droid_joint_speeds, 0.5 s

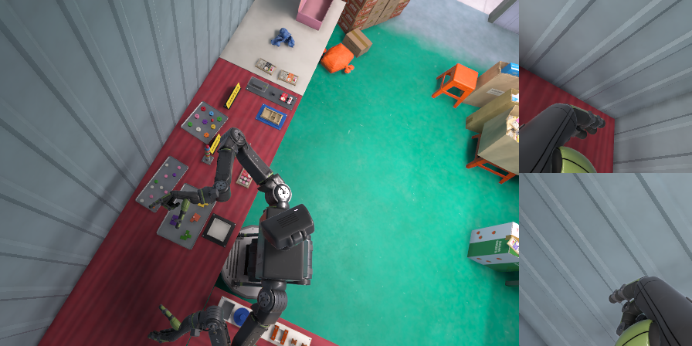R joints 108 43 -67 123 -138 70 -38, 484 -39 610, 53 83 -18, 84 -50 20, 72, tips 15 -12 123, 15 105 124, 6 44 75, -10 40 67, -22 39 59. L joints 39 52 -5 140 29 -104 149, 478 325 424, 93 -33 -18, -23 -88 42, 96, tips 15 12 123, 21 -106 124, 4 -106 125, -13 -107 122, -28 -104 102. Torso joints 456. Base. Camera 289 178 1761, -11 -34 -93, -99 -7 14

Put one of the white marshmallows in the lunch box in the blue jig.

[-0.39, -0.04, 0.25, -0.13, 0.53, -0.48, 0.38, 0.25, 0.000, 0.000, 0.000, 0.000, 0.000, 0.000, 0.000, 0.000, 0.000, 0.000, 0.000, 0.000, 0.000, 0.000, 0.000, 0.00, 0.00, 0.00, 0.00, 0.00, 0.00, 0.00, 0.00, 0.000, 0.000, 0.000, 0.000, 0.000, 0.000, 0.000, 0.000, 0.000, 0.000, 0.000, 0.000, 0.000, 0.000, 0.000, 0.000, 0.000, 0.000, 0.000]
